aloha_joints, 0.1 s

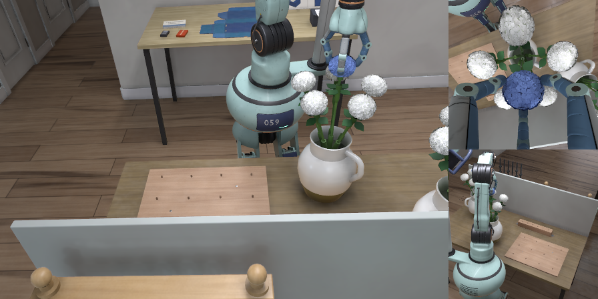R joints -17 -6 104 -3 73 -15, 360 101 468, 2 -1 -100, 84 55 2, 65, tips 0 -40 147, 35 20 147, -35 20 147. Torso joints 285. Base. Camera 1233 -304 930, -78 6 -63, 13 99 -6
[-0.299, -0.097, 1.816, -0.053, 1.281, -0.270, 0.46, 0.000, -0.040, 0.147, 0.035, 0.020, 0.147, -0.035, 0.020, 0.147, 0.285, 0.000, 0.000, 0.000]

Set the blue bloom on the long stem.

[-0.298, -0.095, 1.827, -0.053, 1.268, -0.270, 0.36, 0.000, -0.034, 0.145, 0.026, 0.015, 0.145, -0.027, 0.016, 0.145, 0.285, 0.000, 0.000, 0.000]
